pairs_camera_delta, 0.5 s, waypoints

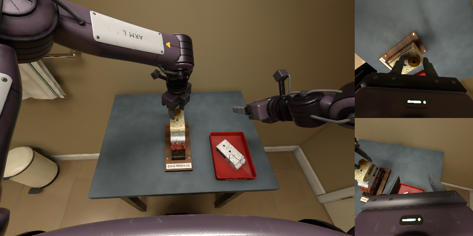R 245 -42 556, -25 -11 96, 94 -28 21, 78. L -1 -25 623, 0 60 80, 62 -63 47, 50. Base. Head -2 53. Camera 632, 0 -60 -80

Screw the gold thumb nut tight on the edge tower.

R: position x=+0 y=+0 z=+0 | L: position x=-1 y=-11 z=-14 rotation rx=+0.0 ry=+0.1 rz=+0.2 | base forward=+0 left=+0 turn_left=+0.0
